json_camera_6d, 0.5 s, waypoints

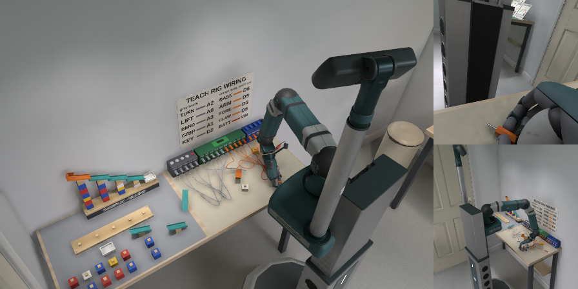R 308 192 1853, 44 71 55, -26 69 -68, 0, tips 18 35 104, 19 57 106, 7 44 72. Base. Camera 1449, 1 -70 -71
{"arm": {"position": [0.308, 0.192, 1.853], "rotation": [0.860, -0.158, -0.485, -0.255, 0.690, -0.678], "gripper": 0.000, "thumb": [0.018, 0.035, 0.104], "index": [0.019, 0.057, 0.106], "middle": [0.007, 0.044, 0.072]}, "base": [0.000, 0.000, 0.000]}

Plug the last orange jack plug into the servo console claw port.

{"arm": {"position": [0.307, 0.190, 1.851], "rotation": [0.859, -0.152, -0.489, -0.263, 0.688, -0.676], "gripper": 0.000, "thumb": [0.019, 0.040, 0.103], "index": [0.020, 0.051, 0.105], "middle": [0.007, 0.044, 0.066]}, "base": [0.000, 0.000, 0.000]}
